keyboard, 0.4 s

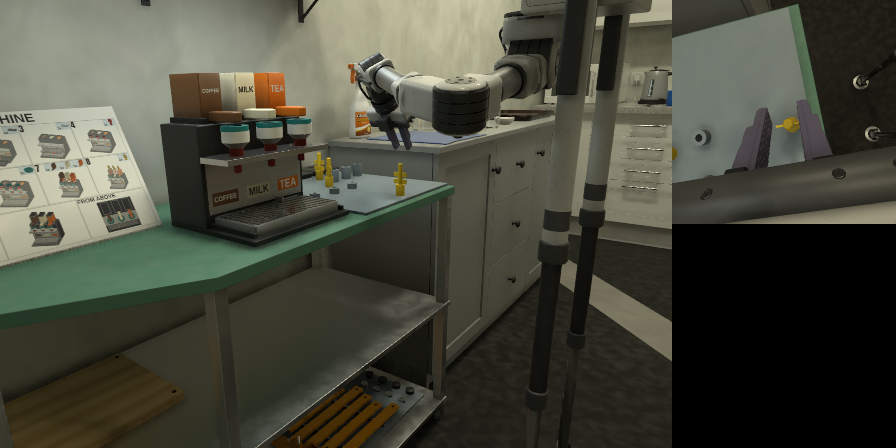R 168 158 1314, 35 82 45, 79 0 -62, 26. Base. Camera 1103, -1 27 96, 100 3 0

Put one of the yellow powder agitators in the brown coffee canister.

> a4 f37 e1
